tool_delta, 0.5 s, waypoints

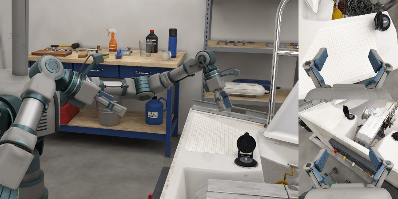R -85 298 930, 77 52 37, 41 3 -91, 96. L 310 432 1325, 37 86 -34, -45 -15 -88, 96. Base. Camera 1209, 0 29 96, 100 -1 0

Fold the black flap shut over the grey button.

R500500499500500500500 L533514495524498494500 B500500500
